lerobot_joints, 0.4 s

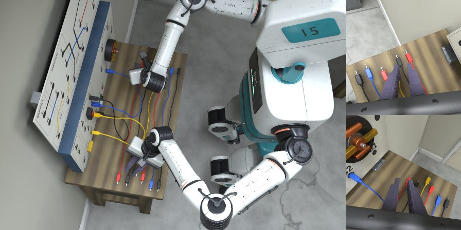R joints 103 8 -117 83 -97 102 -33, 519 -175 110, 18 -64 -75, -97 -26 -2, 20. L joints 99 38 -113 104 -115 76 -42, 549 233 60, 39 24 -89, 86 -44 26, 20. Torso joints 327. Camera 503 537 1464, -7 -35 -93, -100 1 7
{"right_j1.pos": 102.9, "right_j2.pos": 7.7, "right_j3.pos": -116.5, "right_j4.pos": 83.0, "right_j5.pos": -97.1, "right_j6.pos": 101.9, "right_j7.pos": -33.1, "right_grip.pos": 15, "left_j1.pos": 98.8, "left_j2.pos": 38.4, "left_j3.pos": -112.6, "left_j4.pos": 103.8, "left_j5.pos": -115.3, "left_j6.pos": 76.0, "left_j7.pos": -42.4, "left_grip.pos": 15, "t1.pos": 326.7}

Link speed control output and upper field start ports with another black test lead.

{"right_j1.pos": 97.4, "right_j2.pos": 9.2, "right_j3.pos": -117.2, "right_j4.pos": 77.7, "right_j5.pos": -93.1, "right_j6.pos": 103.6, "right_j7.pos": -23.2, "right_grip.pos": 15, "left_j1.pos": 95.8, "left_j2.pos": 25.2, "left_j3.pos": -113.7, "left_j4.pos": 86.0, "left_j5.pos": -107.4, "left_j6.pos": 87.9, "left_j7.pos": -41.0, "left_grip.pos": 15, "t1.pos": 326.7}
